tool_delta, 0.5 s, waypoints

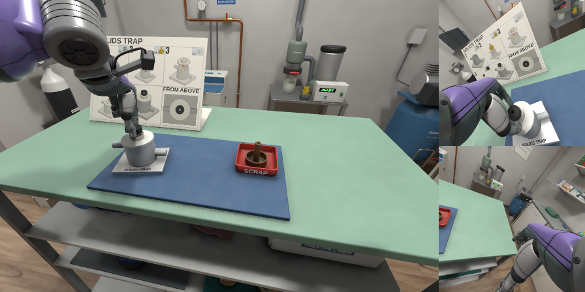R 249 109 97, 0 100 0, 73 0 68, 96, tips 15 -12 123, 21 106 124, 4 106 125, -13 107 122. L -196 213 391, -1 100 0, 25 0 -97, 23, tips 15 -21 124, 15 -74 125, 6 -44 73, -10 -40 65. Head 22 34. Camera 326, 0 56 83, 100 0 0

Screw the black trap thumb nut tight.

R500500500500500500500 L501500499499501415489t500493500i500509500m500500500r500500500
